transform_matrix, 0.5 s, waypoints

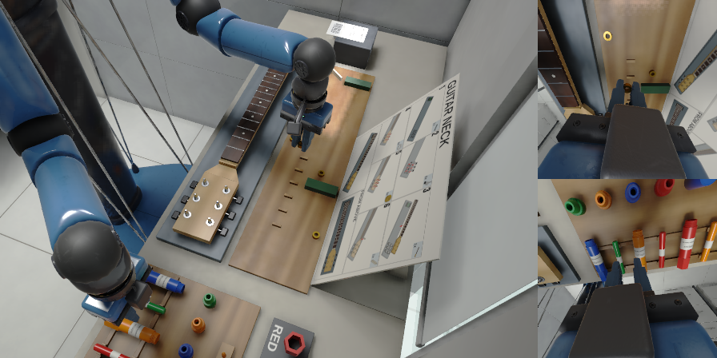R 373 -424 83, 0 0 -100, -1 -100 0, 23. L 536 21 95, 0 0 -100, 98 -21 0, 15. Base. Camera 631 -536 742, -16 55 -82, 94 33 3
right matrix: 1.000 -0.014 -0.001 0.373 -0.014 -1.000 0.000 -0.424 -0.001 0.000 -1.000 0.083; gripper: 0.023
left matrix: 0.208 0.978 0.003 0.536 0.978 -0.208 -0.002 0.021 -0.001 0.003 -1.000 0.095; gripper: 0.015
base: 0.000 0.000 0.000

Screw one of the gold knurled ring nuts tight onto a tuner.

right matrix: 1.000 -0.014 -0.002 0.373 -0.014 -1.000 0.000 -0.425 -0.002 0.000 -1.000 0.083
left matrix: -0.322 0.947 0.002 0.447 0.947 0.322 0.000 -0.085 -0.001 0.002 -1.000 0.094; gripper: 0.000
